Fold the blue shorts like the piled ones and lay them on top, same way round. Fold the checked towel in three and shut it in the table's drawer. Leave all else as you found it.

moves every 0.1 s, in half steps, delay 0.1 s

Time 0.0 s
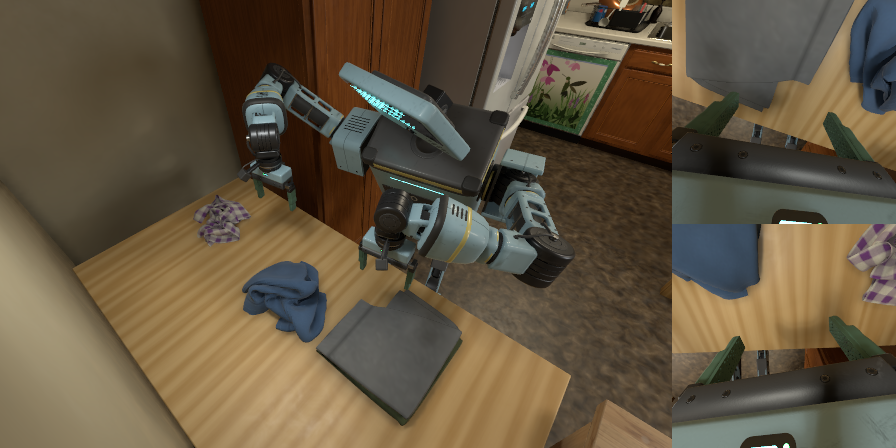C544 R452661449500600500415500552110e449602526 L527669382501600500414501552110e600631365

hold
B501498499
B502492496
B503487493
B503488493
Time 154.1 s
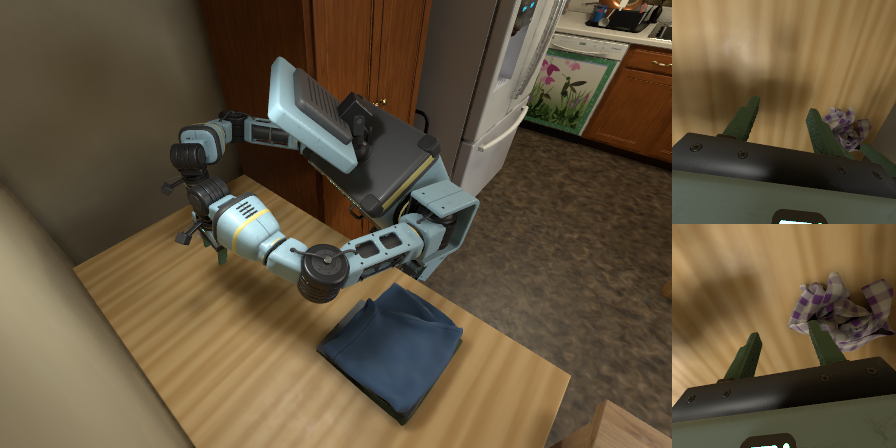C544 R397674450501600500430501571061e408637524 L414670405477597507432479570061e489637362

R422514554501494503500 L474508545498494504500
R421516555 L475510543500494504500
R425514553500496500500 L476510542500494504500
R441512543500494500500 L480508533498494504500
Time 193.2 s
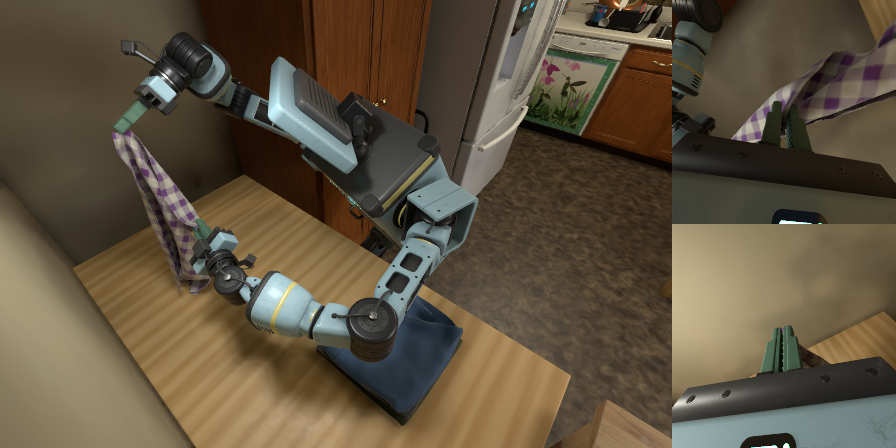C544 R386580413438544434442530575002e418606508 L410643406441491580434563458008e513650337

R495498502487510486500 L531478471473498513500e536448483
R495500502488512485500 L528476469471498512500e538452484
R496498500488512485500 L525474466471496512500
R496498500487510486500 L522474462473496513500
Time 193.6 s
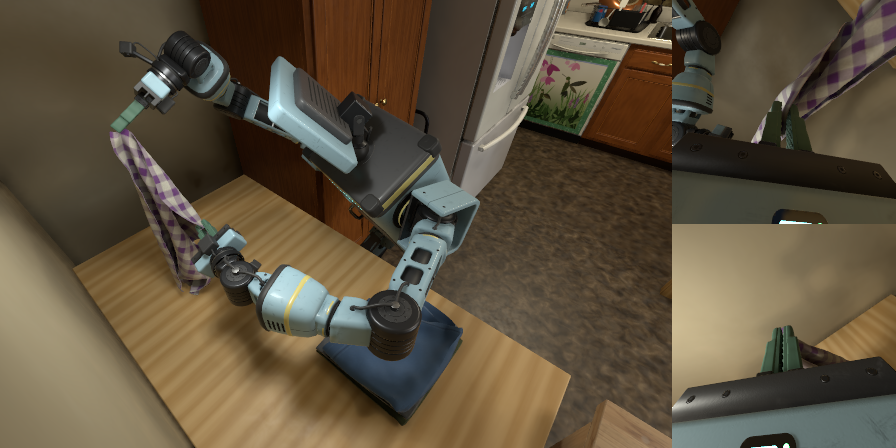C544 R385580413438545435452544576002e418606507 L416638399440502580430545445008e522638333

R495498502487510486500 L517470459473498513500
R495500502488512485500 L513472457473498513500
R495500502488512485500 L511470454473498513500
R496498500487512486500 L508468455473498513500
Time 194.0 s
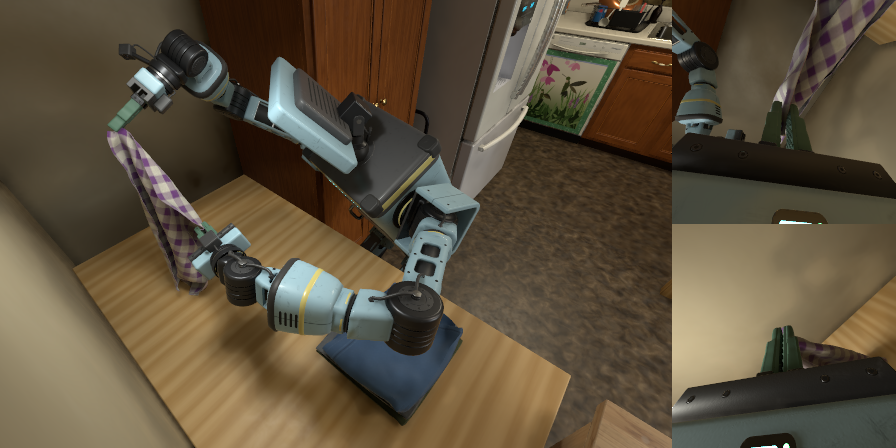C544 R384580413438545436464556575002e418607505 L420632390437512577427526436008e529629331

R494500499487510486500 L506466458473496513500
R493500501487510486500 L504466462473496513500
R495500502487512486500e501498498 L501466464473498513500
R496500500488512485500 L500464466473498513500
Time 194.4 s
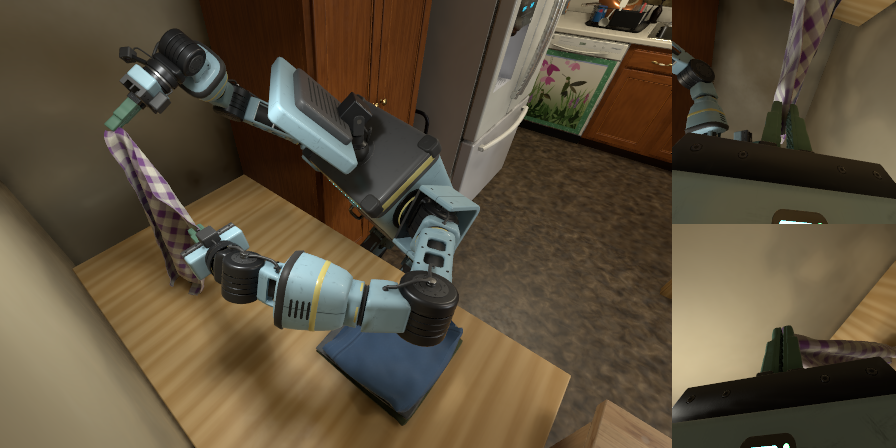C544 R383580413437546437477566571002e418607504 L422624380434522572427504431008e533622332

R496498500488510485500 L500462466473496513500
R495498502487510486500 L499460463473496513500e510466512
R495500502487512486500 L498460465473498513500e506466514
R495500502488512485500 L496458469473498513500
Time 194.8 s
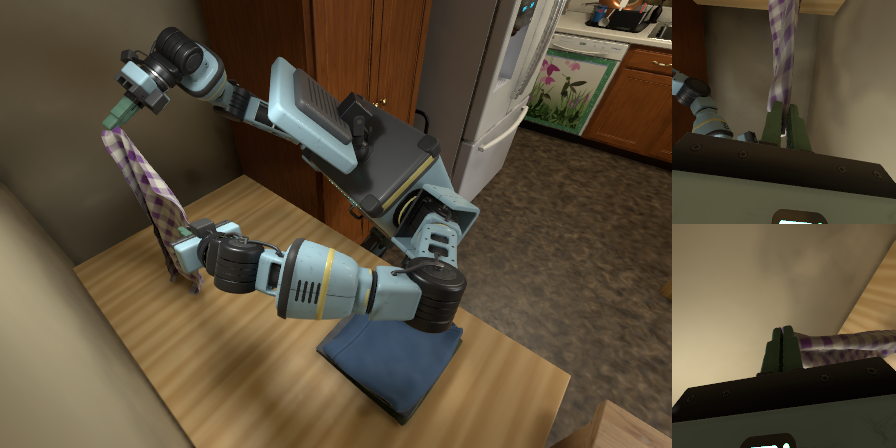C544 R382579413437547438491575566002e418607503 L422616372430529565429483431008e535616334

R496498500488510485500 L494458469473496513500
R495498502487510486500 L493456471473496513500e495486509
R495500502487512486500 L492458473473496513500e490494506
R493500501487512486500 L490458477473496513500e486492509
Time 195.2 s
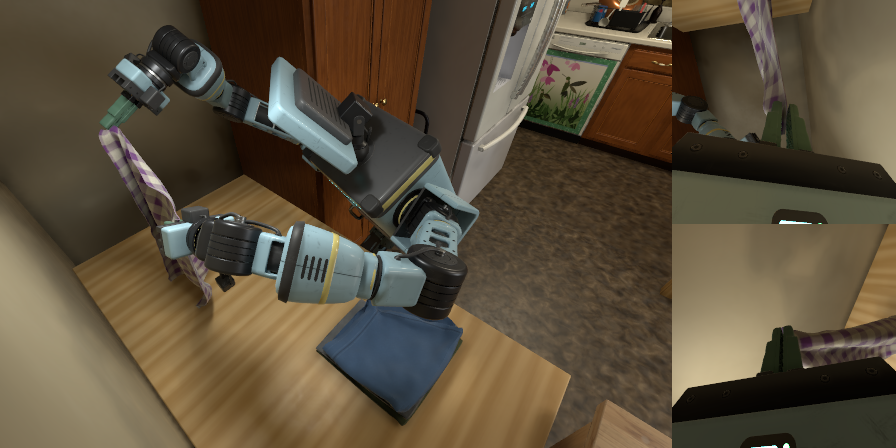C544 R381579413438548439505581559002e418607502 L420606366425535556433462436008e535610337

R494500499488512485500 L489458483475498514500e485492510
R495498502488510485500 L488458485475498514500e483492511
R497498501487510486500 L488458485473496513500e483492511
R496500500487512486500 L487460486473496513500e484490514
